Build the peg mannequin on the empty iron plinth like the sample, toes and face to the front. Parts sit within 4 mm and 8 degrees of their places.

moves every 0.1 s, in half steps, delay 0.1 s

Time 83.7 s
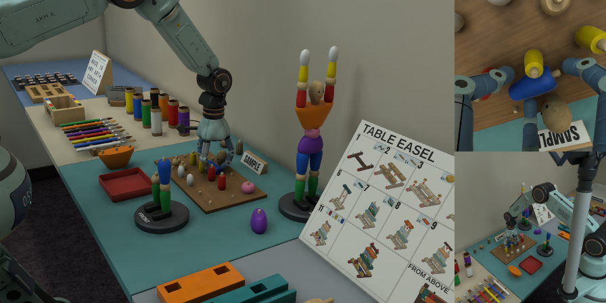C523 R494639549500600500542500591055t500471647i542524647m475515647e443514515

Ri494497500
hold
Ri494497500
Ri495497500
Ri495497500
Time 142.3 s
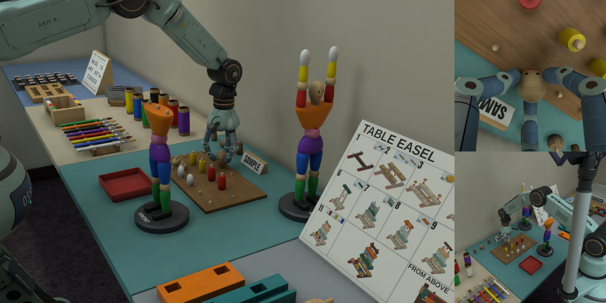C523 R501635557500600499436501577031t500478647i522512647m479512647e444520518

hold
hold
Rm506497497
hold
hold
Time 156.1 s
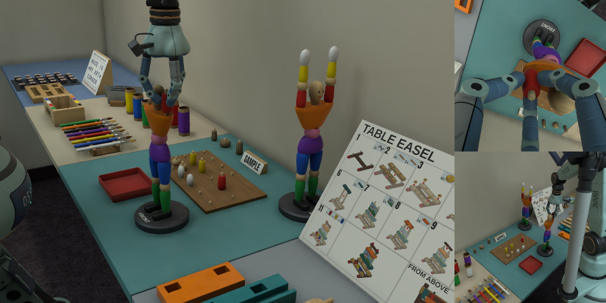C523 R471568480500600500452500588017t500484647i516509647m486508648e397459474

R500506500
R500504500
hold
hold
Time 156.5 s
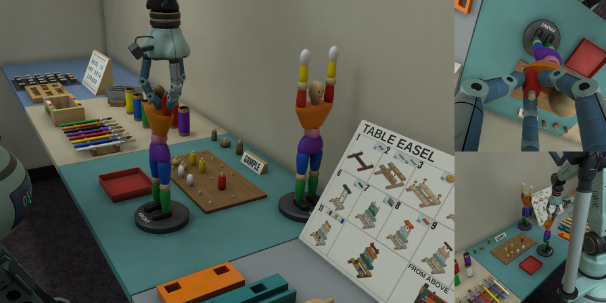C523 R471569480500600500452500588017t500484647i516509647m486508648e398460475

hold
Rt500502499i498499499m503498498
R500498500t500499500i499500500m501500500
Rt500498500i502501500m498501500
Rt500496500i504502500m496502500
Rt500493500i506504500m493504500
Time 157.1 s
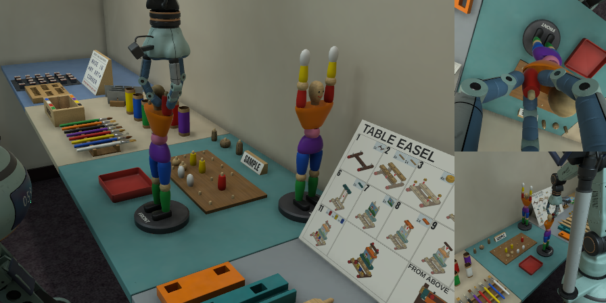C523 R471569480500600500452500588020t500483647i516509647m485509648e398460475

Rt500495500i504503500m494503499
Ri501501500m497502499
hold
R500498500
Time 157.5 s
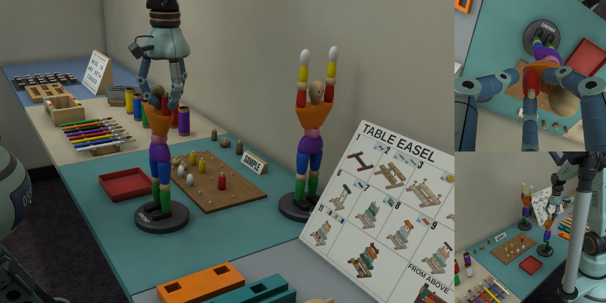C523 R471569480500600500452500588031t500477647i521512647m479512647e398460475

R500494500
R500484500
R500472500
R500464500
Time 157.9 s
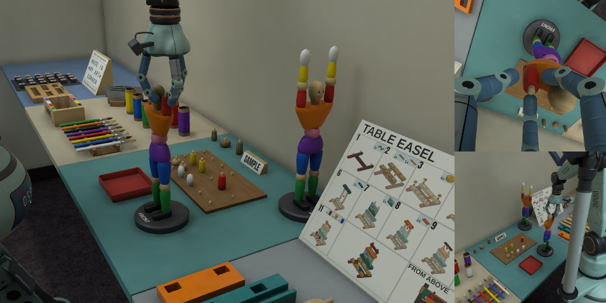C523 R471566480500600500452500588031t500477647i520512647m479512647e397459474

R500464500
R500472500
hold
hold
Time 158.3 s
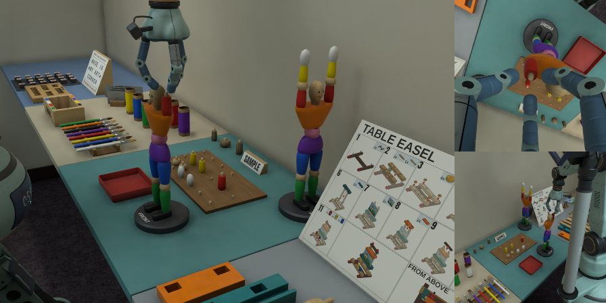C523 R471560480501600500452501588031t500477647i520512647m479512647e393458474

hold
R506482508t500492500i507504500m494504500
R513466519
R529470542500508500500
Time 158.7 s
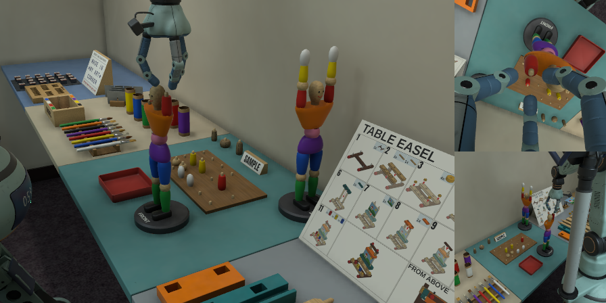C523 R472557481500600500452501588037t500473647i523513647m477513647e393458474

R545490564500516500500
R556530576500528500500
R559566581500538500500m499500500
R554590575500546500500
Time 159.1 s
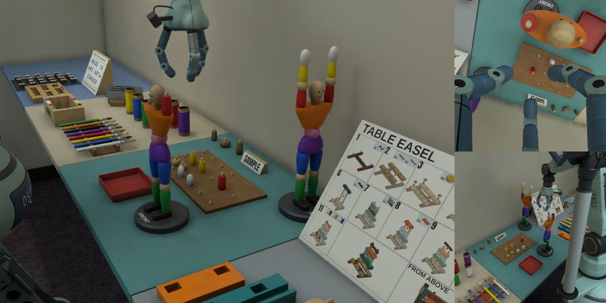C523 R482559495500600499466501594046t500469647i527516647m473516647e402461477

R546602567501552498500
R542612561501556498500
R537616557501556498500
R534620552501554498500
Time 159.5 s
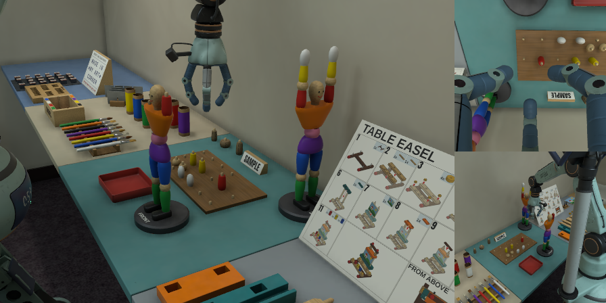C523 R492581510499600499505501600046t500469647i527516647m473516647e420472486

R531620549501552498500
R528622544503548499500
R525622539503542497500
R518610529501530498500
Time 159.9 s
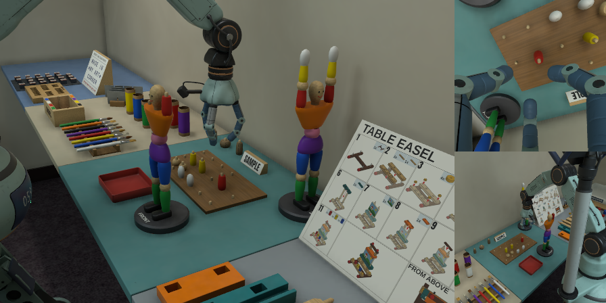C523 R499607520499600500540501591046t500469647i527516647m473516647e435487495

R511592520501518498500
R505564510501510498500
R501538503
R500518500
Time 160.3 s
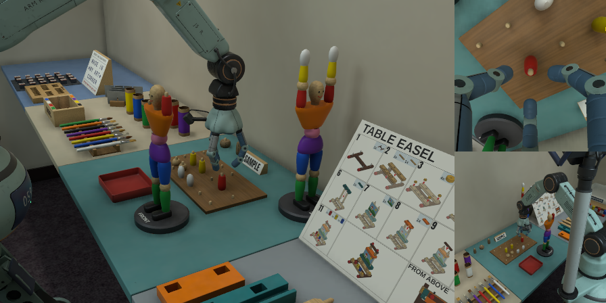C523 R501625524499600500552501586046t500469647i527516647m473516647e443501500

R500506500
hold
hold
R498514499t500506500i496497500m504498500
R498528499
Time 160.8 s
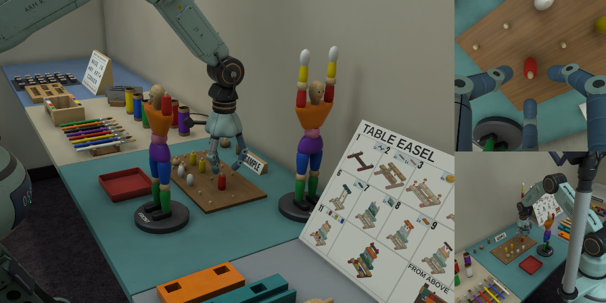C523 R501626524500600500552500586046t500469647i527516647m473516647e444502500

R500538500i496497500m504497500
R502538501t500506500i495498500m504497500
R500532500t500505500i495498500m504497500
R500522500t500505500i495498500m505498500
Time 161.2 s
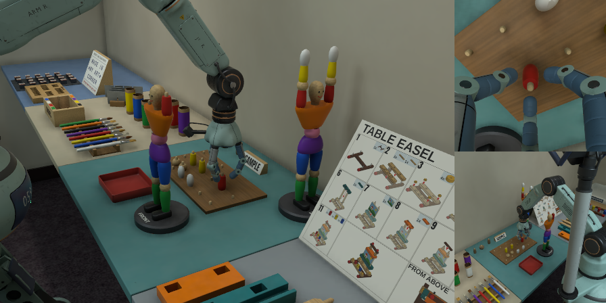C523 R501634524500600500552500586035t500476647i523513647m477513647e446507501

Rt500506500i495497500m505498500
R500502500t500505500i496497500m505498500
Rt500505500i495497500m505497500
Rt500506500i495497500m505497500
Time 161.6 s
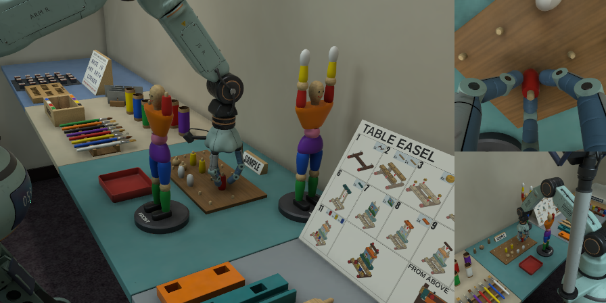C523 R501636524500600500552500586022t500483647i517510647m482510647e447509502

Rt500500499i497499500m505497500
Rt500504498i496497498m504497498
Rt500507496i492495495m507496495
hold
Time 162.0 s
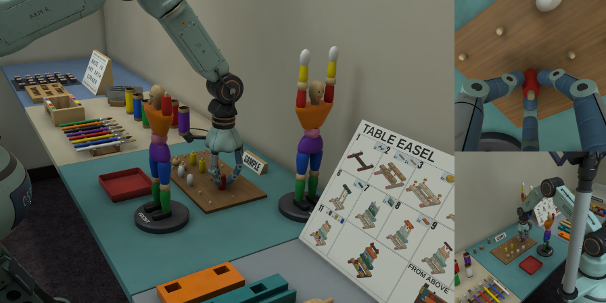C523 R501636524500600500552500586018t500484647i515509648m485509648e447509502

Ri493496496
Rt500506498
hold
Rm507496497
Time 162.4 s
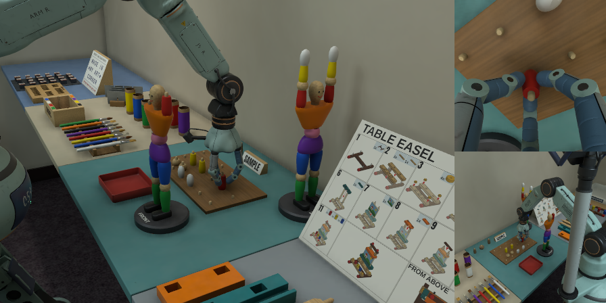C523 R501636524500600500552500586017t500485647i515508647m485509646e447509502

hold
hold
R500486500
R500470500
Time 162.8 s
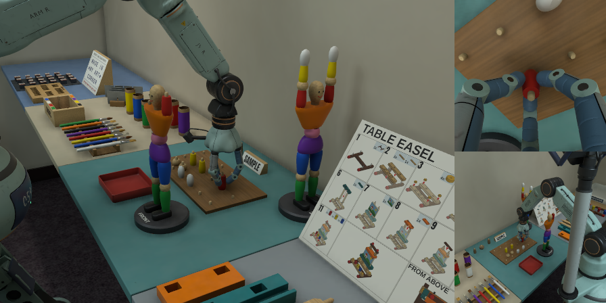C523 R501636524500600500552500586017t500485647i515508647m485509646e447509502

R494448498
R487428494
R479402487
R470388482
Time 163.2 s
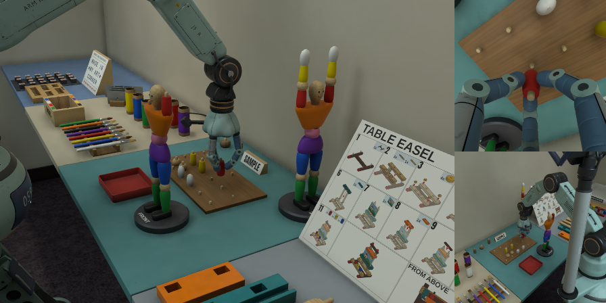C523 R499623523500600500552500586017t500485647i515508647m485509646e443501500

R461384477
R457384476
R456386474
R455388471
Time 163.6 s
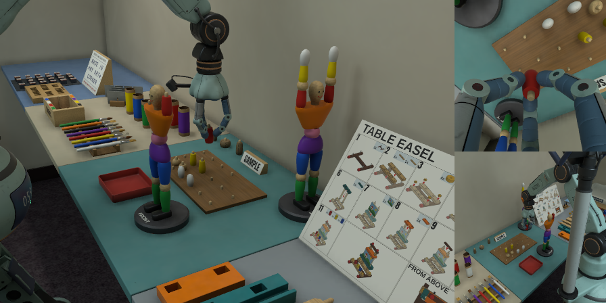C523 R491598518501600500552500586017t500485647i515508647m485509646e430482494

R451388468
R448390465
R443394461
R440402458
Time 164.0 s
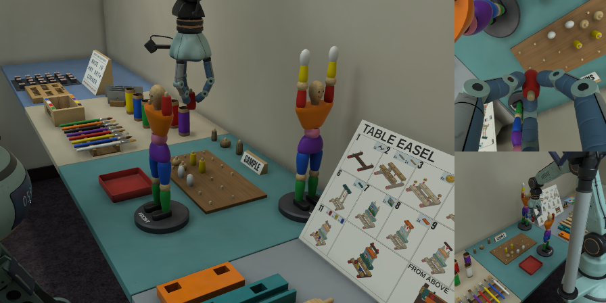C523 R480574511501600500551499586017t500485647i515508647m485509646e412467486

R433422454
R429446451
R437482453
R449516463
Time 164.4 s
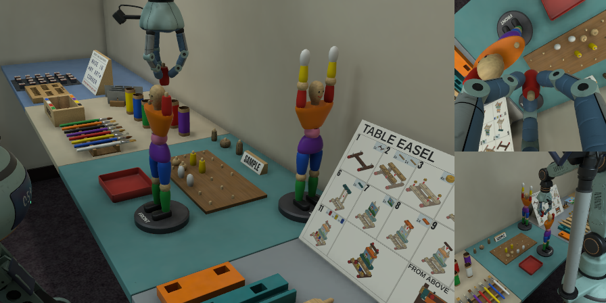C523 R465559502501600500551499586017t500485647i515508647m485509646e393458477

R471530478
R490526493
R498516499
hold
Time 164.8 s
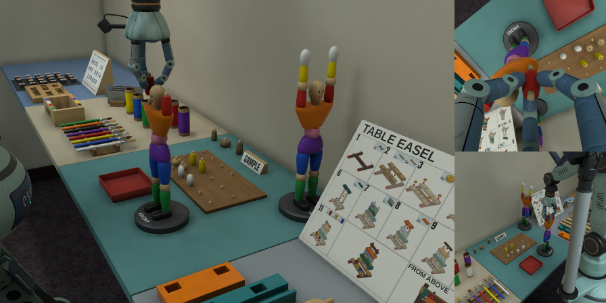C523 R459564498500600500552500586017t500485647i515508647m485509646e388457476

hold
hold
R500502500
R498504499
R498508499
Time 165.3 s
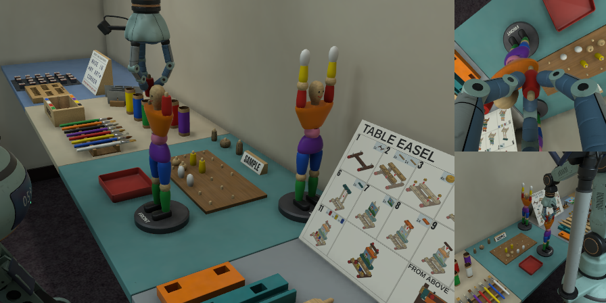C523 R459565498500600500552500586017t500485647i515508647m485509646e388457476

R498510499
R500510500
R500508500t500506497m507497497
R500508500
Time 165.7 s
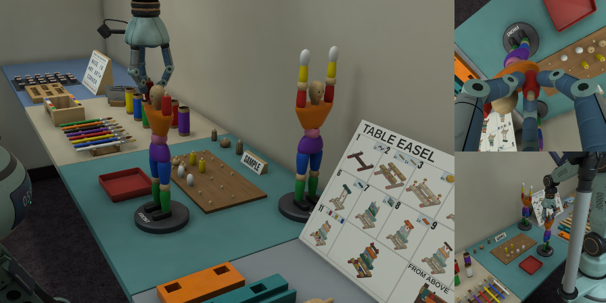C523 R459567498500600500552500586017t500485647i515508647m485509646e389457476

R500508500
R500510500
R500510500
R500506500
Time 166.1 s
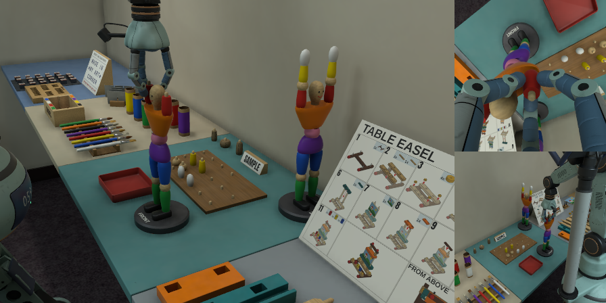C523 R459569498500600500552500586017t500485647i515509647m485509646e390457476

hold
hold
Rt500504498i494497497m505497498
Rt500501499i498499499m502499499
Rt500499500i501500500m499501500
